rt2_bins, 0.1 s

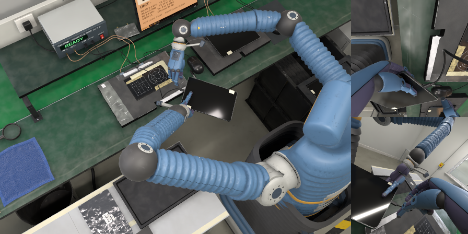R 657 224 136, -26 7 -96, -58 78 22, 15, tips 17 19 145, 15 64 142, 6 34 79, -9 31 70. L 588 212 88, 63 -74 -23, 33 -2 94, 0, tips 7 -37 145, 24 -50 139, 11 -53 145, -10 -62 141. Camera -50 768 1678, 33 -25 -91, -54 -84 4

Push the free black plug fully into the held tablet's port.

0 131 127 132 132 129 124 228 128 128 128 128 128 128 128 128 128 128 128 128 132 132 130 129 128 134 255 128 128 128 128 128 128 128 128 128 128 128 128
